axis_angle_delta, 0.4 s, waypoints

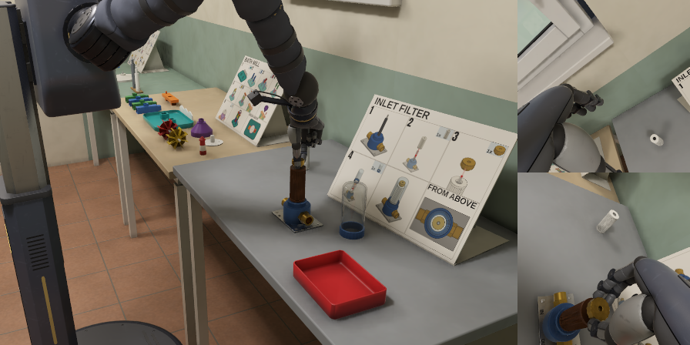R 468 -341 161, 1 -1 -100, 65 76 0, 22, tips 15 27 125, 24 64 126, 6 64 125, -10 41 57, -22 41 51. L 554 -93 595, 0 0 -100, -100 0 0, 96, tips 15 12 123, 21 -106 124, 4 -106 125, -13 -107 122, -28 -104 102. Camera -173 -1296 595, 45 81 -38, 87 -49 -1

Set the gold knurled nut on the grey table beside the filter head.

right position: -0.1 0.1 0.0; rotation: 0.00 0.01 1.00 54.9; gripper: 0.7; thumb: 0.0 0.8 -0.2; index: -0.1 -0.5 -0.2; middle: 0.0 -0.1 0.0; ring: 0.0 0.2 -0.1; little: 0.0 0.0 0.0
left position: 0.0 0.0 0.0
